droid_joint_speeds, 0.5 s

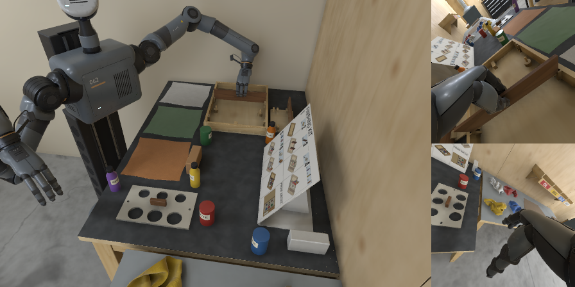R joints -5 36 58 133 -117 115 173, 337 -401 1067, 0 0 -100, 100 0 0, 96, tips 17 -13 122, 29 106 123, 6 107 125, -18 107 121. L joints 34 112 -74 75 161 -72 -111, 316 626 900, -4 1 -100, -46 89 3, 2, tips 17 -36 124, 24 -54 125, 6 -54 124, -13 -53 121. Torso joints 641. Base. Camera 1054 -528 1679, -47 61 -64, 78 62 1

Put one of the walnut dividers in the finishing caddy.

[0.00, 0.00, 0.00, 0.00, 0.00, 0.00, 0.00, 0.00, 0.000, 0.000, 0.000, 0.000, 0.000, 0.000, 0.000, 0.000, 0.000, 0.000, 0.000, 0.000, -0.02, -0.05, -0.01, -0.03, 0.01, 0.03, -0.03, 1.00, 0.000, 0.000, 0.000, 0.000, 0.000, 0.000, 0.000, 0.000, 0.000, 0.000, 0.000, 0.000, 0.000, 0.000, 0.000, 0.000]
